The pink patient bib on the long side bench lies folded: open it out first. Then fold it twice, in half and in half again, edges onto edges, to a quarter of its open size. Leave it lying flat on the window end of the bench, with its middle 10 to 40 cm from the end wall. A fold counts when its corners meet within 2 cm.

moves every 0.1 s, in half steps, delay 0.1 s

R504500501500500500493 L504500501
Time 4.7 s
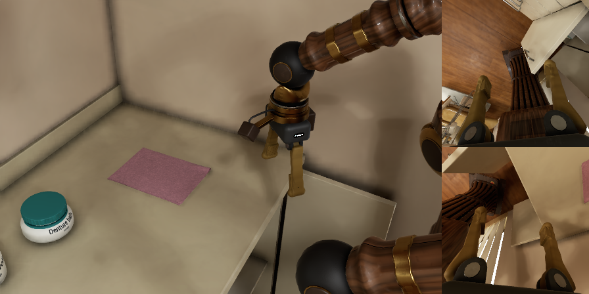C535 R530638423502600500469501595100e589542392 L529653332500600500469500595100e590556305

R483512520500508500500 L502498501
R454534547500520500487
R424554573500532500500
R406566589501538502493
R399570595501542502500
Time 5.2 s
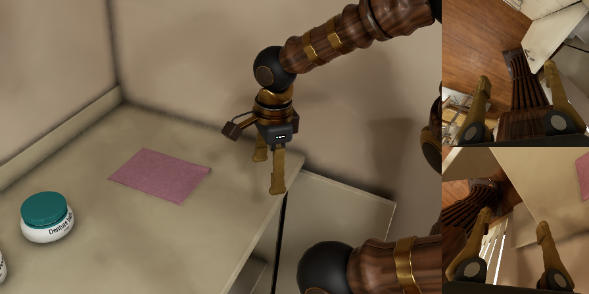C535 R522643430502600499479501598082e580543396 L529653332500600500469500595100e590556305

R399572600501542504493e346586557
R399572600503542503500
R399574600503542503492
R399572600502542501500
R399572600501542504493 L504498501
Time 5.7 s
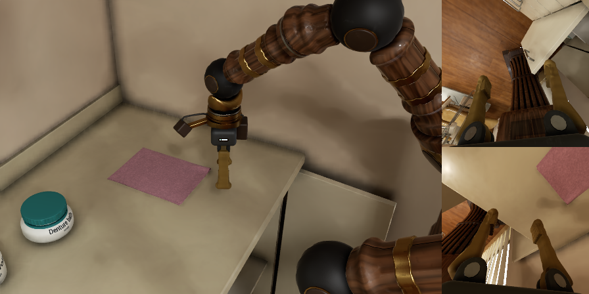C535 R500658450502600499509500600064e551559412 L529653332500600500469500595100e590556305

R399572600501544504500
R398572598501544504493
R400572597501544504500
R400572597501542504500
R422558580501534504500
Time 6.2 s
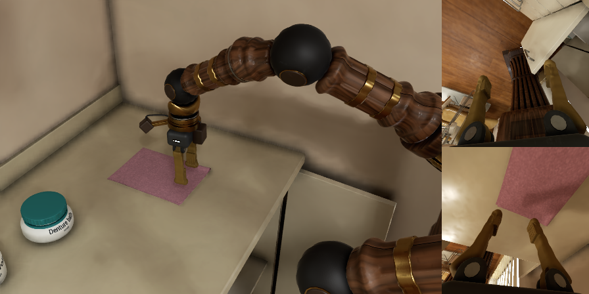C535 R482671467501600499535500594050e537576424 L529653332500600500469500595100e590556305

hold
R482514522
R497500505501504502500
hold
hold
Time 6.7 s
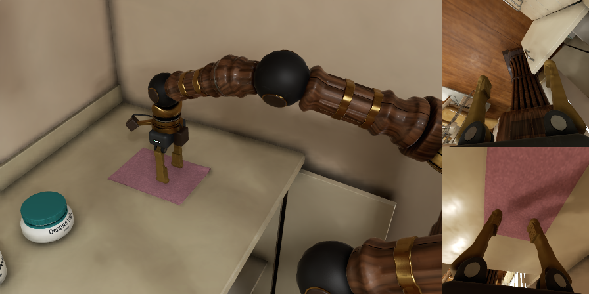C535 R473677475500600500546500589050e532592434 L529653332500600500469500595100e590556305

hold
hold
R506500500
R506506500
R506510500
R506512500
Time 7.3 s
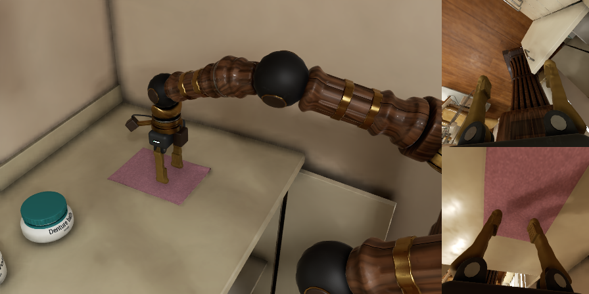C535 R473678475500600500546500589050e532592434 L529653332500600500469500595100e590556305

R508512500
R508512500
R508512500
R506512500
R504512501
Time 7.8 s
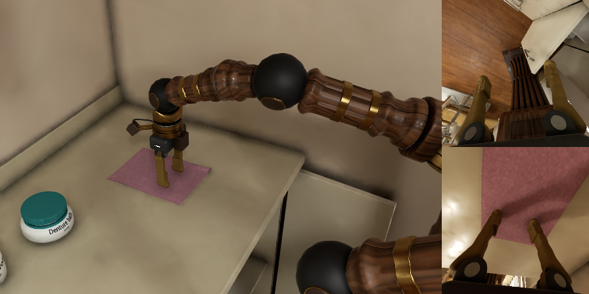C535 R473681475500600500546500589050e532593435 L529653332500600500469500595100e590556305

R504512501
R506512498
R506512498
R506498500 L504500501
hold
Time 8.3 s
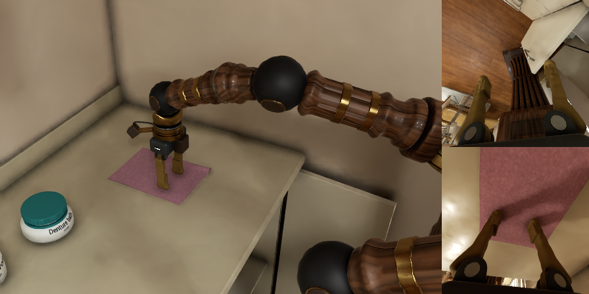C535 R473682476500600500546500589050e531595435 L529653332500600500469500595100e590556305

hold
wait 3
R506498498
R507500496
R511500482
R517500466
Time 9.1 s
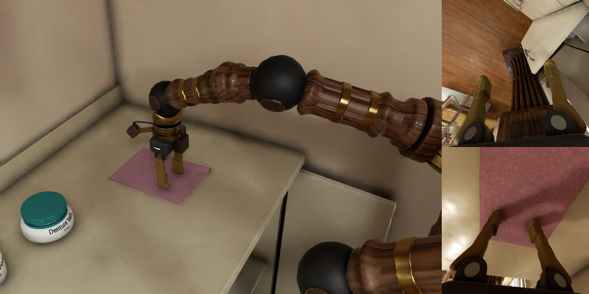C535 R473682475500600500546500589050e531594435 L529653332500600500469500595100e590556305

R524500442
R531500424
R535500410
R538500405
R540500404500500500500
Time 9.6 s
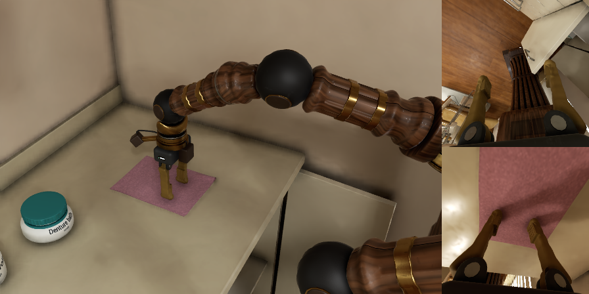C535 R477682465500600500546500589050e532587426 L529653332500600500469500595100e590556305

R540502404e505494419
R540502404
R538502405500500500500
R537502409
R534500419
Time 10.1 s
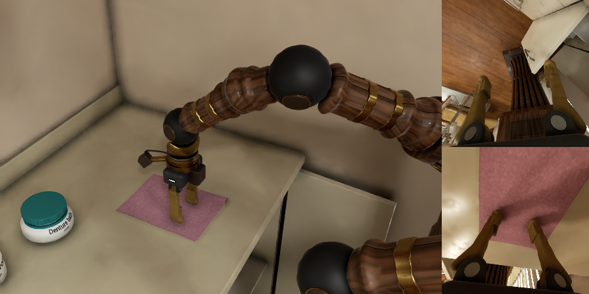C535 R484682444500600500546500589050e537578409 L529653332500600500469500595100e590556305

R527496437
R522488454500496500495
R520484454500472500500
R521480446500442500494e510498470
R523480437500420500496e510494472
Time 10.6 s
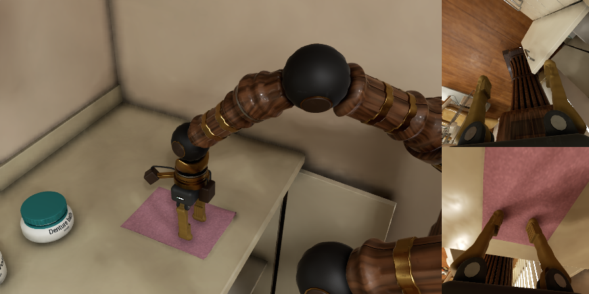C535 R488681434500600500543500590045e540575403 L529653332500600500469500595100e590556305

R525480432500408500497e513492473
R525480430500406500500
R524482434500410500500
R518486451500432500500
hold
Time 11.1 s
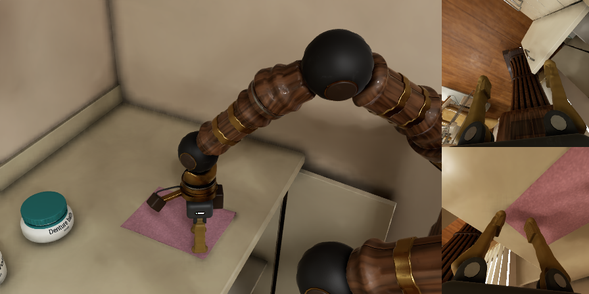C535 R492678420500600501487499599037e546568400 L529653332500600500469500595100e590556305

R507496489
hold
hold
hold
hold
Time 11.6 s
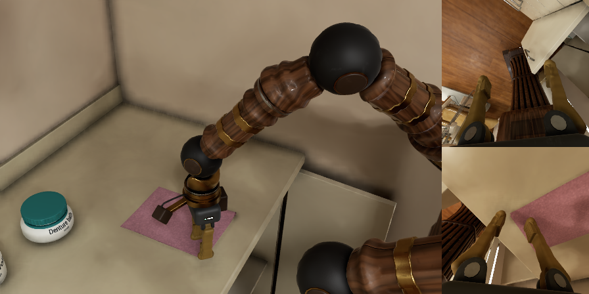C535 R493677417500600501470499595037e547566399 L529653332500600500469500595100e590556305

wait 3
R505496503
R507496502
hold
R505498503
hold
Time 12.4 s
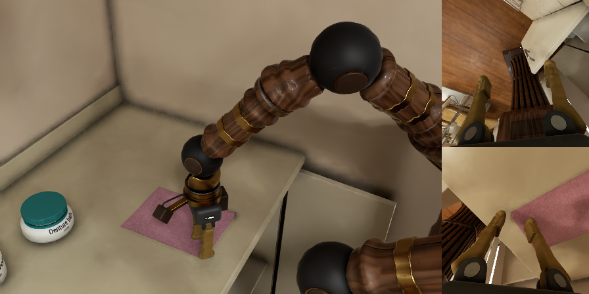C535 R494677417500600500470499595037e547566399 L529653332500600500469500595100e590556305

hold
R502512501498500499500
R502522501496498499500
R502528499
R502524501
R504518501
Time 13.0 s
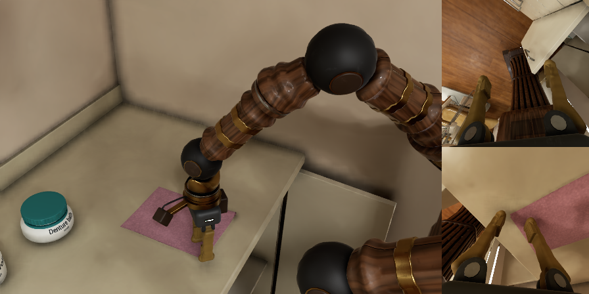C535 R494680417500600499469501595037e546567401 L529653332500600500469500595100e590556305

R504514501
R502510506
R500506513500500500492
R499504517
R498506521500500500465
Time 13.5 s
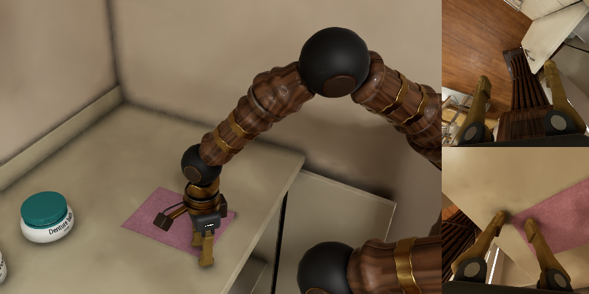C535 R493682417500600499469501595035e544569402 L529653332500600500469500595100e590556305

R498506520
R498506520
R497502518
R498500515
R498490520 L502498501
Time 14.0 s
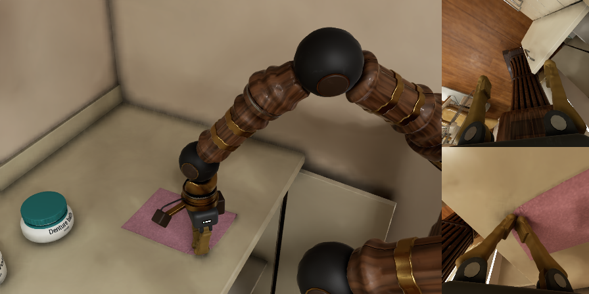C535 R492683420500600499469501595001e543570404 L529653332500600500469500595100e590556305

R497480526500502500500
R495472533502504501500
R495470539502508501500
R499476551502518501500e482526501
R500484561500530500500
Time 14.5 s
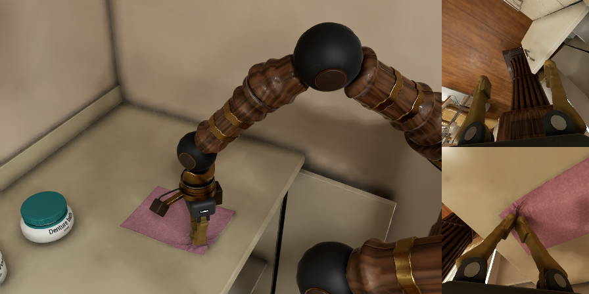C535 R491680425500600499471501596001e543569407 L529653332500600500469500595100e590556305

R502490568500538500500
R504494568500540500500
R505496551500530500500
R505498530
hold
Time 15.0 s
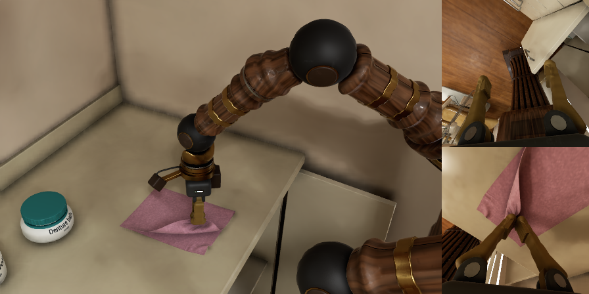C535 R491678437500600499492501600001e542569411 L529653332500600500469500595100e590556305

hold
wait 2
R502498501
hold
R504498507500504500500
R511496528501518502500
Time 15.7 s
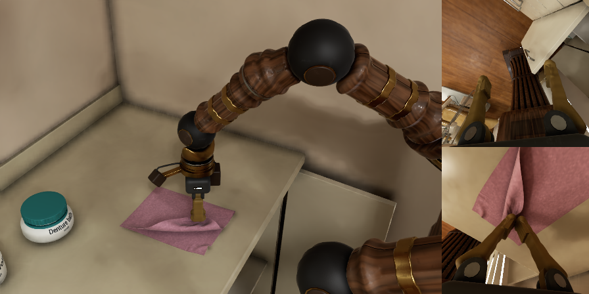C535 R491678438500600499495501600001e542570412 L529653332500600500469500595100e590556305

R518496553501532502500
R522496573501544502500
R524496580500550500500
R526496584502552499500
R527496584502552499500
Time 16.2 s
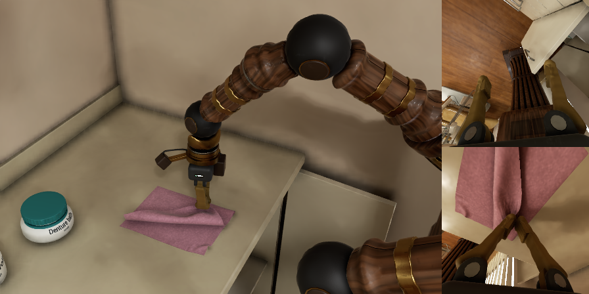C535 R494678449500600500519501598001e541570416 L529653332500600500469500595100e590556305

R527494584502552499500
R529492583500550500500e479534521
R532488584501544502500
R535484588501536502500
R539480588501528502500
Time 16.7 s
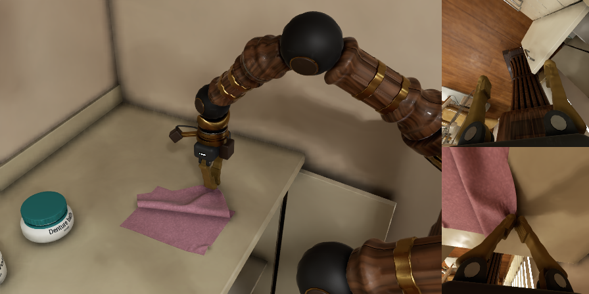C535 R499677465500600500549500587000e540571423 L529653332500600500469500595100e590556305

R544478589502526499500
R549480579502530499500
R555484565502534499500
R561488544500542500500
R565496528500546500500
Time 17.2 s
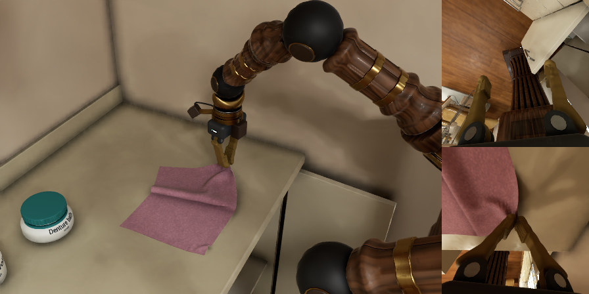C535 R507673480500600501566500575000e542570431 L529653332500600500469500595100e590556305

R565506516500550500500
R563516508500550500500e485518484
R557526503500548500500
R552530501500544500500
R536522502500530500500
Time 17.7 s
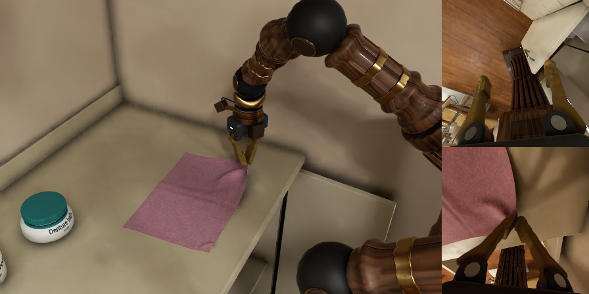C535 R519676483500600500587500550000e544568433 L529653332500600500469500595100e590556305

R523512501
hold
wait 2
R502498501
hold
hold
